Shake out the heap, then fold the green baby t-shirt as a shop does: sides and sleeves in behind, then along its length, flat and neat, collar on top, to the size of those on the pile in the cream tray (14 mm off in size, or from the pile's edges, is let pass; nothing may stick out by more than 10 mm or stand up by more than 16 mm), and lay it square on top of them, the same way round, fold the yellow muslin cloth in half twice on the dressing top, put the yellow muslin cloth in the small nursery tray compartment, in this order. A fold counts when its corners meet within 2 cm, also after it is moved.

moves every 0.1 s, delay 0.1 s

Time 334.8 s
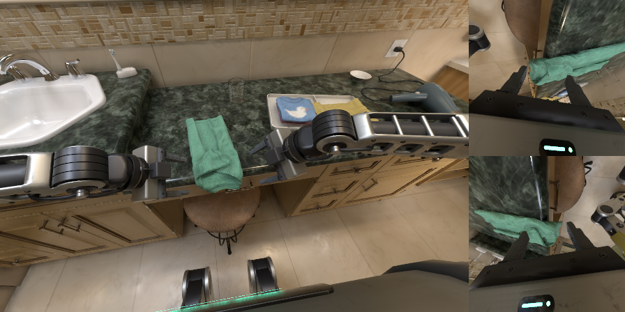C550 R516593315449581528531548418080e615540282 L468593307548574548486453587080e377541251 E492550

R496508492509498506500 L506508495513502499500e501533479
R498505495505499504500 L503505497508501499500e501524482
R500502499502500502500 Le502519486
R500500501 Le504518489
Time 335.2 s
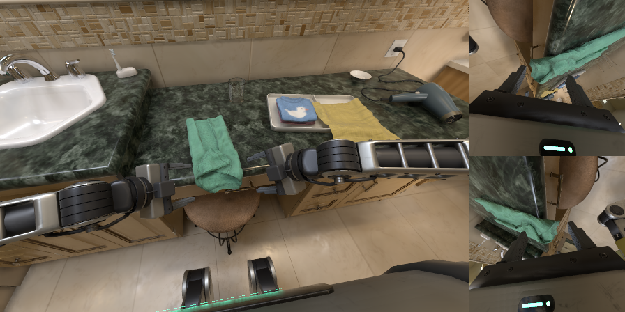C550 R515596312442574535528558424080e616542278 L471596305551565557488440579080e378552244 E492550

Le504519489
Le505519488
Le506519488
L500500500e508520488
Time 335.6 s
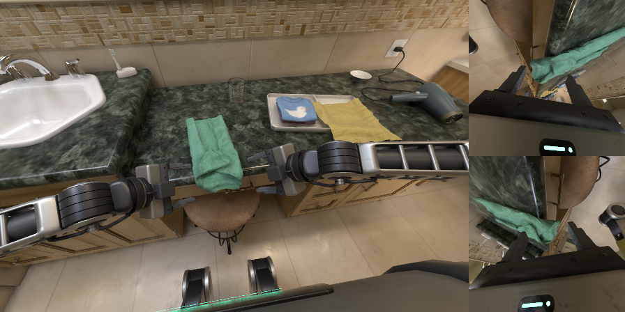C550 R515596312442573535528559424080e616542278 L471596305551565557488441579080e380560239 E492550

Le509521487
Le511522487
Le512523486
Le515524486
